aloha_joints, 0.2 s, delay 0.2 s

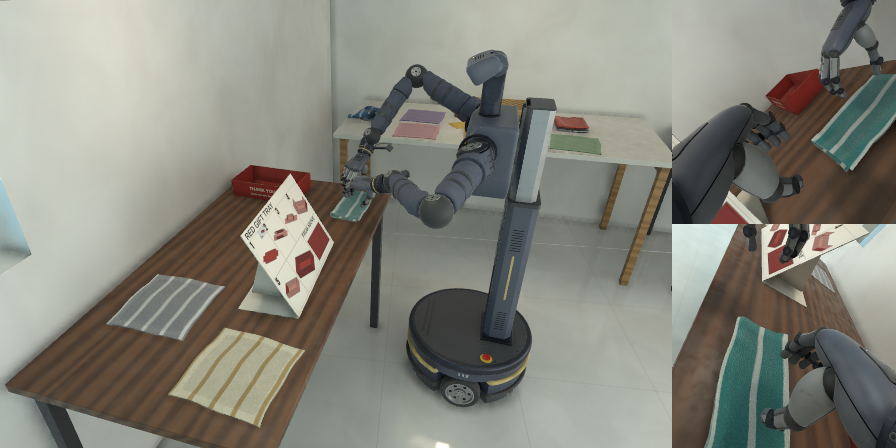R joints 118 18 -146 99 29 12 78, 531 -13 860, 6 13 -99, 31 94 14, 69, tips 15 5 124, 21 89 125, 4 89 125, -13 89 122, -28 91 108. L joints 70 78 -86 138 23 -38 63, 471 194 913, 38 -19 -91, -81 41 -42, 47, tips 15 -16 125, 21 -78 126, 4 -78 126, -13 -78 122, -28 -81 110. Torso joints 619. Base. Camera 59 1694 1703, 27 -82 -50, -95 -31 -1
[1.217, 1.367, -1.499, 2.409, 0.395, -0.659, 1.105, 0.49, 0.015, -0.016, 0.125, 0.021, -0.078, 0.126, 0.004, -0.078, 0.126, -0.013, -0.078, 0.122, -0.028, -0.081, 0.110, 2.058, 0.306, -2.553, 1.723, 0.502, 0.202, 1.360, 0.72, 0.015, 0.005, 0.124, 0.021, 0.089, 0.125, 0.004, 0.089, 0.125, -0.013, 0.089, 0.122, -0.028, 0.091, 0.108, 0.619, 0.000, 0.000, 0.000]

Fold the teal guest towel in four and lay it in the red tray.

[1.217, 1.367, -1.499, 2.409, 0.392, -0.659, 1.106, 0.48, 0.015, -0.016, 0.125, 0.021, -0.078, 0.126, 0.004, -0.078, 0.126, -0.013, -0.078, 0.122, -0.028, -0.081, 0.110, 1.973, 0.150, -2.561, 1.484, 0.204, 0.440, 1.562, 0.77, 0.015, 0.003, 0.124, 0.021, 0.091, 0.125, 0.004, 0.091, 0.125, -0.013, 0.091, 0.122, -0.028, 0.093, 0.108, 0.619, 0.000, 0.000, 0.000]
